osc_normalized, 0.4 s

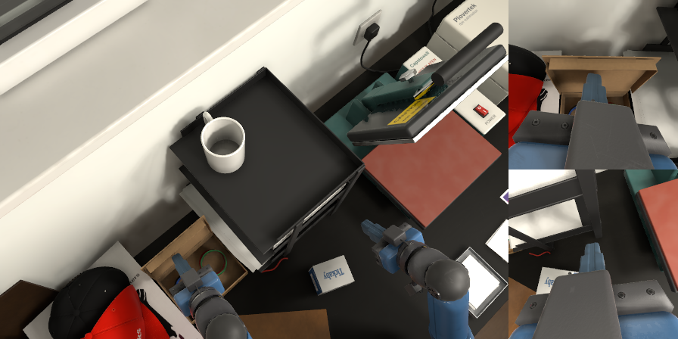R 557 -240 911, 73 -7 -68, -10 -100 -1, 0. L 778 129 905, 85 -6 -53, -12 -99 -8, 0. Camera 555 106 1891, 26 -23 -94, -66 -76 0

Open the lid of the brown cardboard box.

[-0.027, -0.207, 0.038, 0.002, 0.044, -0.041, 1.00, -0.086, -0.084, -0.110, 0.497, 0.168, -0.524, 0.49]
